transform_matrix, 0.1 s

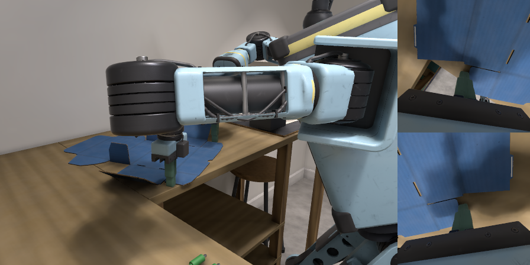R 421 -173 12, 1 -1 -100, 1 -100 1, 0. L 415 200 12, 1 1 -100, 2 -100 -1, 0. Base. Camera 92 812 359, 35 -89 -30, -93 -37 0
right matrix: 1.000 0.007 0.010 0.421 0.008 -1.000 -0.008 -0.173 0.010 0.008 -1.000 0.012; gripper: 0.000
left matrix: 1.000 0.019 0.006 0.415 0.019 -1.000 0.014 0.200 0.006 -0.014 -1.000 0.012; gripper: 0.000
base: 0.000 0.000 0.000

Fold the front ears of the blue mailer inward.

right matrix: 1.000 0.007 0.010 0.421 0.007 -1.000 -0.002 -0.169 0.010 0.002 -1.000 0.019
left matrix: 1.000 0.020 0.007 0.416 0.020 -1.000 0.005 0.195 0.008 -0.005 -1.000 0.017
